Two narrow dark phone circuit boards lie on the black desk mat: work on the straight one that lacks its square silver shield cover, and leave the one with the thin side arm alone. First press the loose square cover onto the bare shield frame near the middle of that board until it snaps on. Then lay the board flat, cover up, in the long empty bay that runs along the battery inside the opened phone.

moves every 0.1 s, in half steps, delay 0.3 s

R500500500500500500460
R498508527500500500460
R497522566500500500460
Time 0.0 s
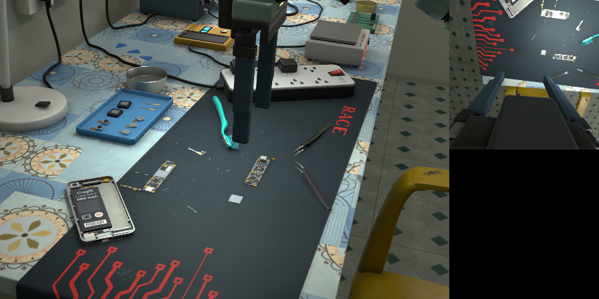C530 R511575398502600501534499594080e578534372

R495530585500502500464
R493532578
R495524553
R498512525
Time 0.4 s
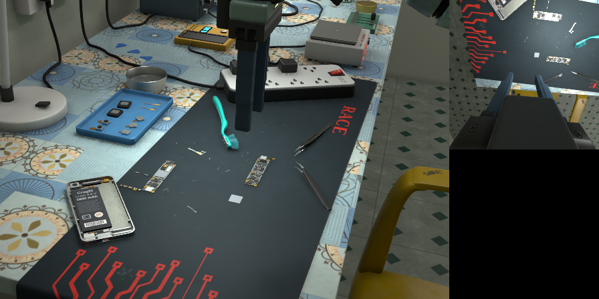C530 R511579407502600501534499594037e577534374

R499504508
hold
hold
hold
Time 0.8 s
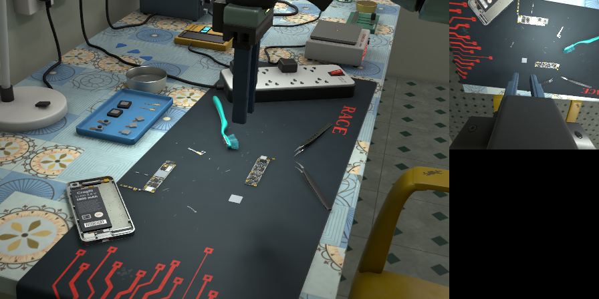C530 R510583416502600501534499594023e573532378

R501504498
R500516500e500516500
R500530500e500532500
R500540500e500540500
R500550500e503540499
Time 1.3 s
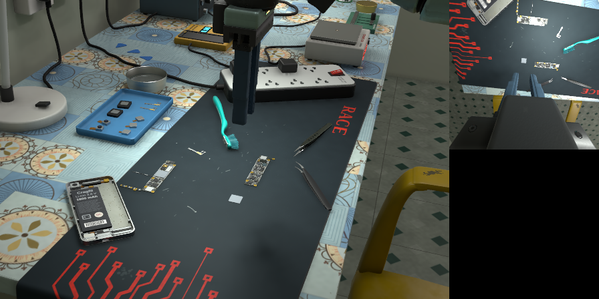C530 R510584417502600501534499594023e573532378

R500548500e500540500
R500540500e500540500
R498536499e500540500
R500540500e500540500
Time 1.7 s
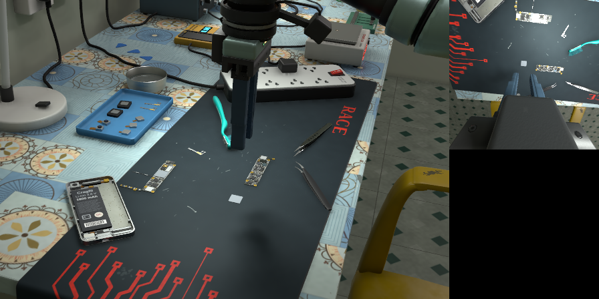C530 R510594417502600501534499594023e574540378

R500540500e500540500
R500540500e500540500
R500540500e500540500
R500538500e500540500
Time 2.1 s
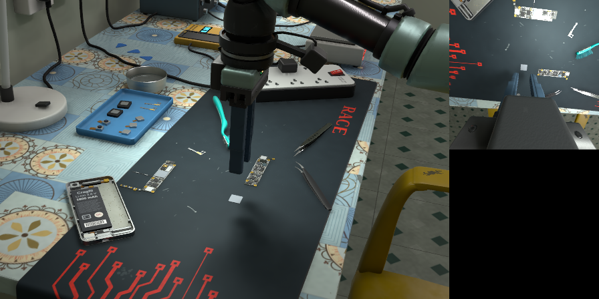C530 R510603417502600501534499594023e574549378

R500530500e499540502
R500516500e497530501
hold
hold
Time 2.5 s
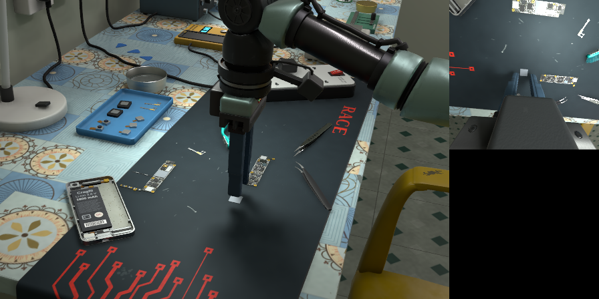C530 R510611416502600501534499594023e574558378

hold
hold
R497510501
R497516501500498500500
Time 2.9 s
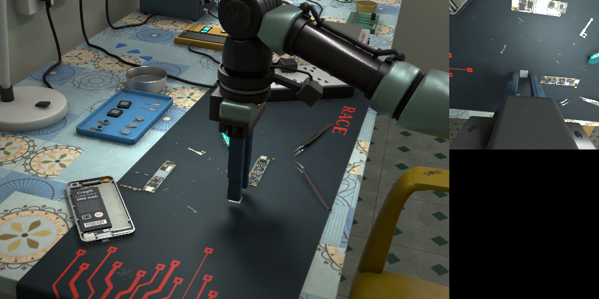C530 R510612417502600501534499594023e573562378

R498518499
R500520500
hold
R502512501500500500497
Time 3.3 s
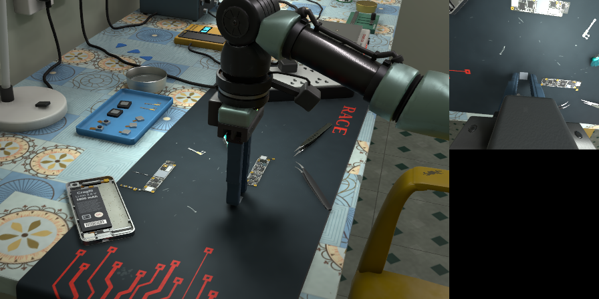C530 R509615417502600501534499594023e573561378

hold
hold
hold
R502512501500500500496
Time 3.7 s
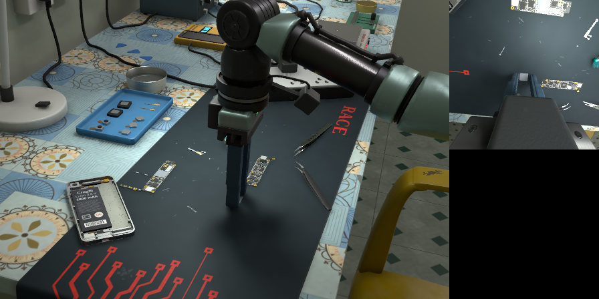C530 R509615417502600501533499594020e573561378

hold
hold
hold
R502512501500500500494
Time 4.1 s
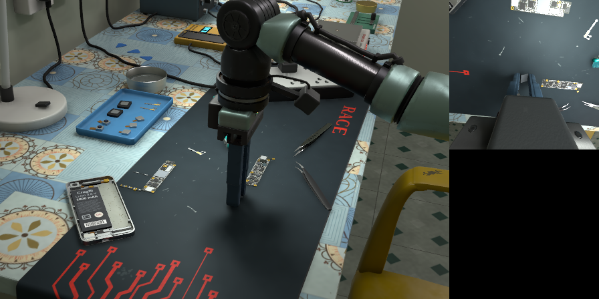C530 R509615417502600501533499594017e573561378

hold
hold
R502506501
R500498500
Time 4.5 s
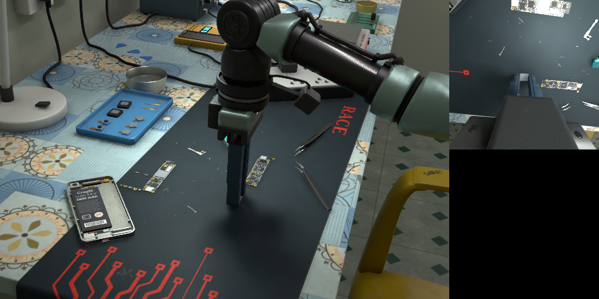C530 R509615417501600501533499594016e573561378

R500488500
R500480500
R500486500
hold
hold
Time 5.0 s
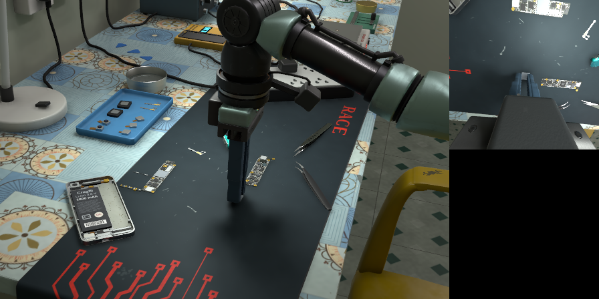C530 R509613417502600501533499594011e573562378

hold
R501502503501500498512
R500504506
hold
hold
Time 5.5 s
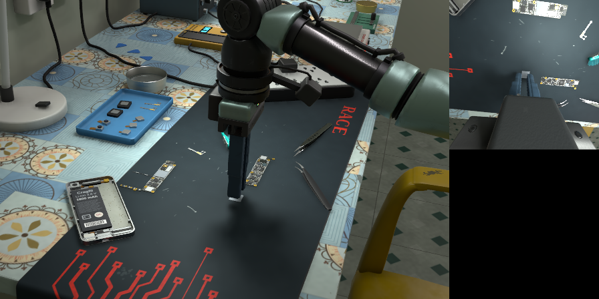C530 R509612417502600501533499594011e573561378

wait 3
R502506501
R503512499499502502500
R503518499
R502518501
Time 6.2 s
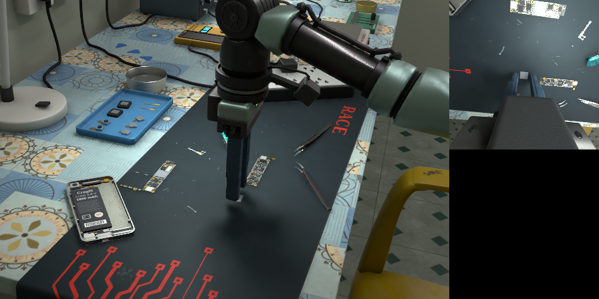C530 R509613417502600501533498594023e573561379

R502512501
hold
R502512501499500497497
hold
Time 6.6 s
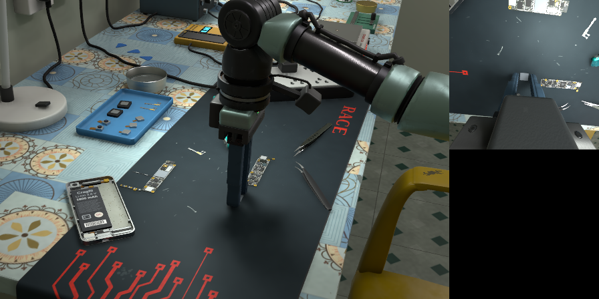C530 R510615417501600501534499594023e574561378

R500512500500500500500
hold
R500512500500500500496
hold
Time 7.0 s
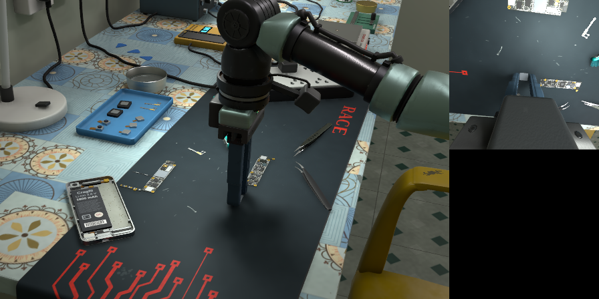C530 R510615418502600501534499594021e573561378

hold
R503512499500500500497
R503512499500500500493
hold
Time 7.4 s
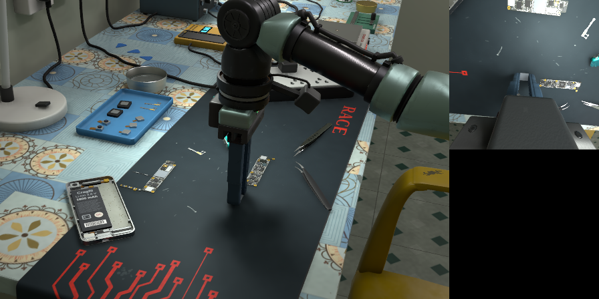C530 R510615418502600501535499594017e573561378

hold
R503512499500500500505
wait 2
R503512499499500497500
hold
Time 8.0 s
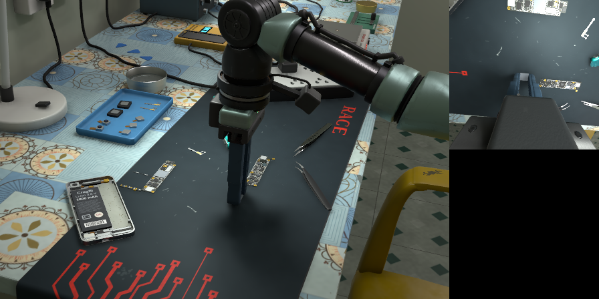C530 R510615418501600501535499594016e573561378

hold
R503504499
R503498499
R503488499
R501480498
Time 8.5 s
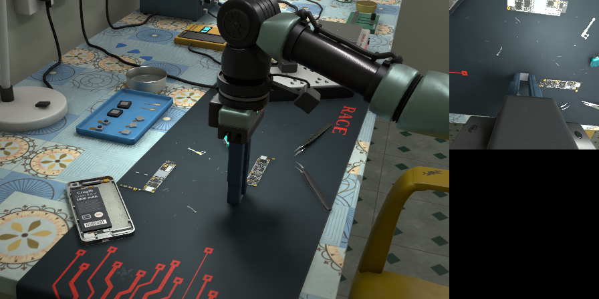C530 R510615418502600501535499594016e573561378

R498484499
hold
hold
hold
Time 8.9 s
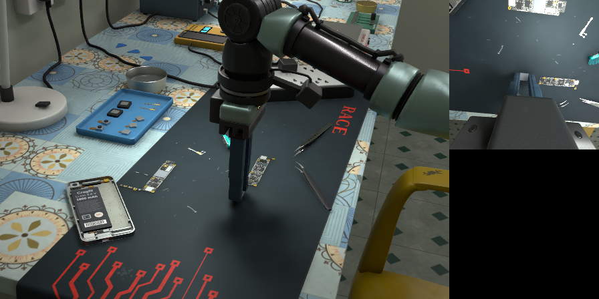C530 R510613417502600501535499594016e573561378

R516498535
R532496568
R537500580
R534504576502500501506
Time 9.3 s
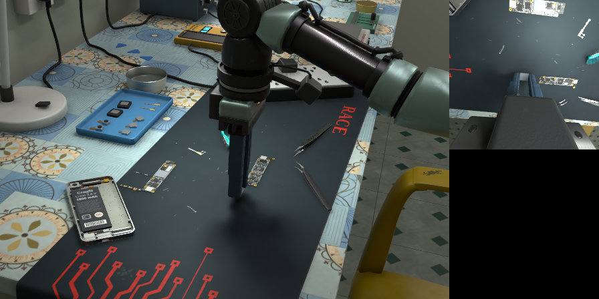C530 R510612417502600501535499594017e573561379

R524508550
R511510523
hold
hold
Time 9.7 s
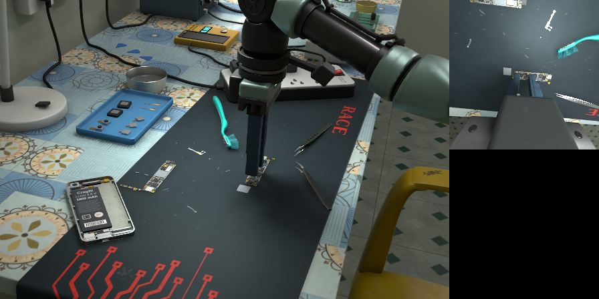C530 R517612433502600500535499594017e573560384

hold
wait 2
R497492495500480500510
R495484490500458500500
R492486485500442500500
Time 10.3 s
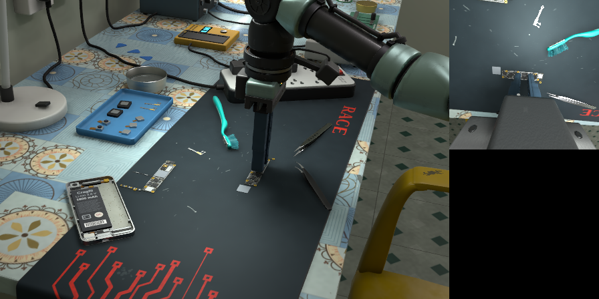C530 R518613436502600501535498594013e573560385

R490492478500430500500
R489496475498424499500
R489498477500422500500
R490500478500422500500
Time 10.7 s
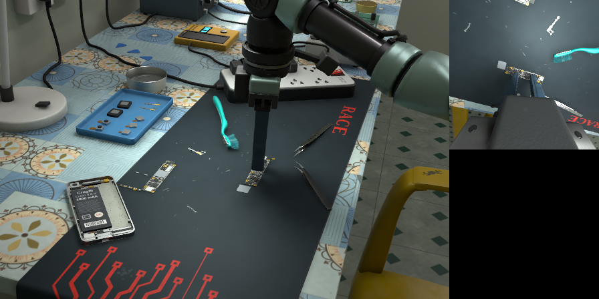C530 R517611434502600502508498600023e573560384

R490500478500422500500
R489500477500422500500
R489500477500426500500
R492502480500438500500
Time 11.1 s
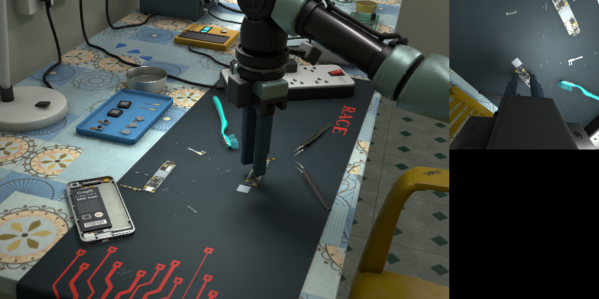C530 R515610429501600502451499587023e574560384

R494506485500454500500
R496508492500472500500
R497510497500488500500
hold
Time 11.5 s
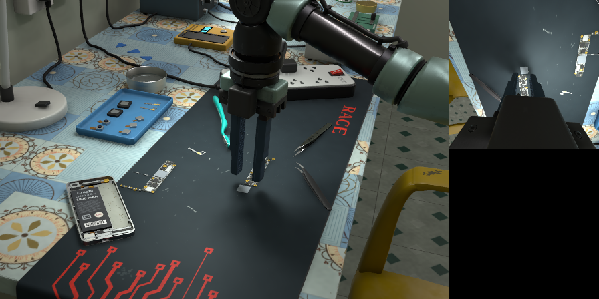C530 R512611424500600502413499548023e575561383

hold
R500500500
hold
R500502500
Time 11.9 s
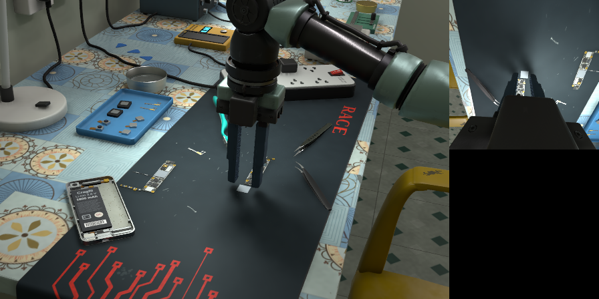C530 R512612423499600502407499536023e575561383

R500508500
R500516500
R498520499
R500518500
R500512500
R500512500500498500497
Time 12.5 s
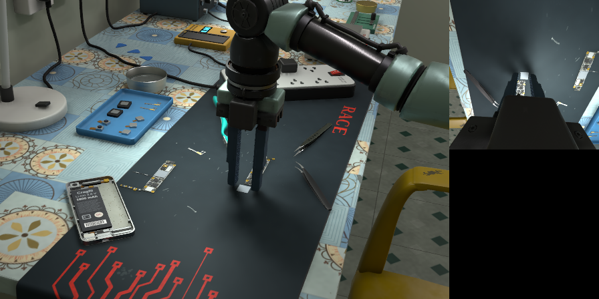C530 R512614423499600502407499537023e575561383

R500512500500498500507
R500512500500500500500
hold
R500512500500500500505
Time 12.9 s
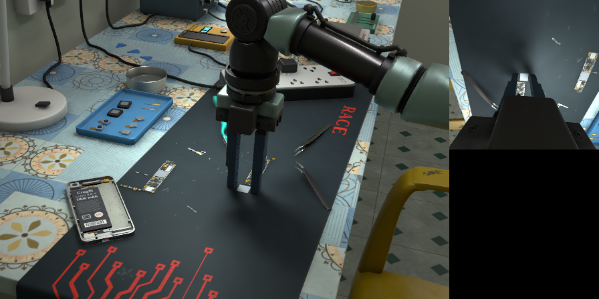C530 R511615423499600502407499536022e575561383

hold
hold
R500512500500500500490
R500512500500500500492
hold
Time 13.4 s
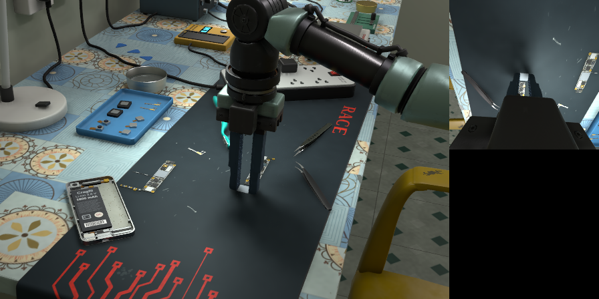C530 R512615423499600502407498536017e575561383

R500512500500500500504
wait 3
R501506498
R501498498
R499488497
R499480497
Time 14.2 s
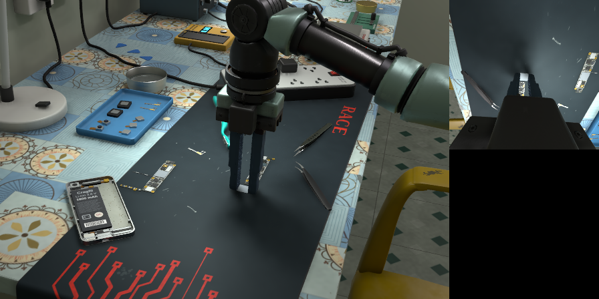C530 R511615423499600502407498536016e575561383

R500484500
hold
hold
hold
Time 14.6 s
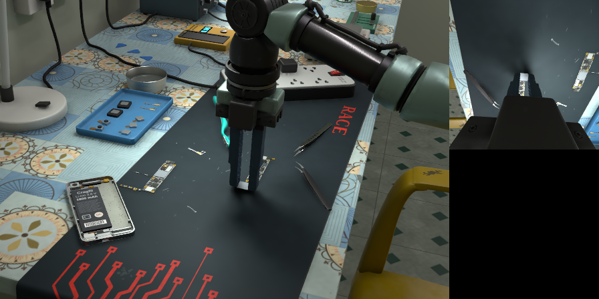C530 R511613422499600502407498536016e575561383

R502498507500520500500
R506498513500542500500
R509498518500560500500
R510498520500570500500
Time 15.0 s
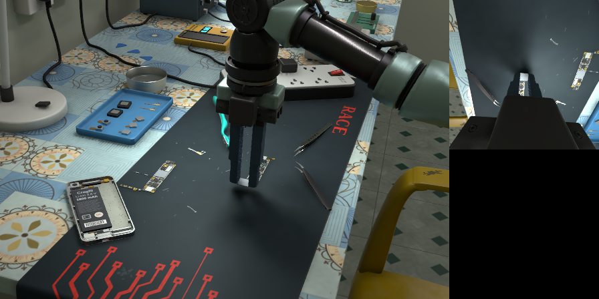C530 R511612422499600502407499536016e575561383

R511498523500576500500
R511500523500578500500
R511500523500578500500
R511500523500576500500
